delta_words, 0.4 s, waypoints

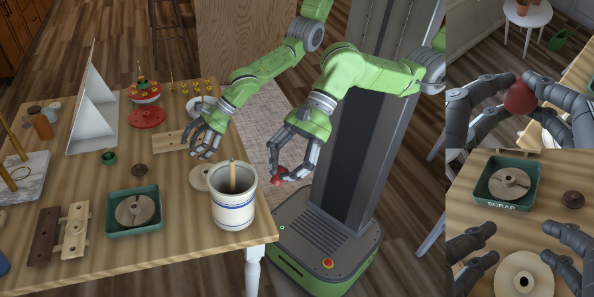R -120 677 783, -64 70 -31, -44 0 90, 47, tips 18 -31 147, 18 31 146, -18 31 147, -18 -31 146. L 101 508 499, -51 69 -52, -77 -9 64, 5, tips 21 9 144, 18 -12 144, -18 -11 144, -18 13 144. Base. Camera 831, -3 66 75, 100 4 0

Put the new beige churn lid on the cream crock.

R right 39 down 60 away 26 tipaway 0t500500501i500500501m500500500r500500501 L right 0 close 5t498487494i500521489m500520490r500478489 B500500500
